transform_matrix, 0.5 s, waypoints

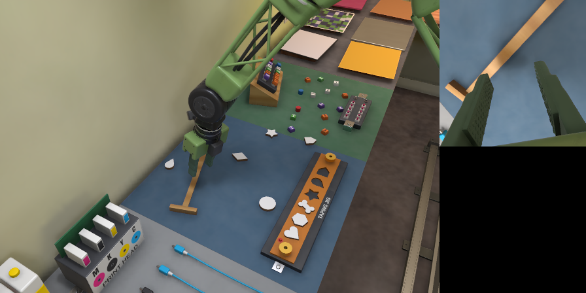R 837 81 59, 17 4 -99, -26 -96 -8, 49. Base. Camera 449 649 753, 37 -65 -67, -87 -50 -1
matrix: 0.950 -0.263 0.168 0.837 -0.272 -0.962 0.036 0.081 0.153 -0.080 -0.985 0.059; gripper: 0.049
base: 0.000 0.000 0.000

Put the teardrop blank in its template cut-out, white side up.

matrix: 0.967 0.073 0.245 0.937 0.063 -0.997 0.050 0.065 0.247 -0.033 -0.968 0.044
